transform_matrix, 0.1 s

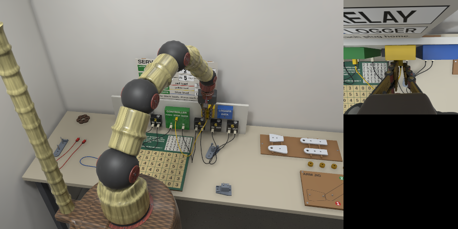R 769 -139 162, 17 2 -99, 12 -99 0, 12. Base. Camera -543 -373 1264, 74 24 -63, 27 -96 -5
matrix: 0.979 0.118 0.166 0.769 0.116 -0.993 0.021 -0.139 0.167 -0.001 -0.986 0.162; gripper: 0.012
base: 0.000 0.000 0.000

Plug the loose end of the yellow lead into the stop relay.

matrix: 0.979 0.118 0.165 0.771 0.116 -0.993 0.021 -0.139 0.167 -0.002 -0.986 0.162; gripper: 0.027
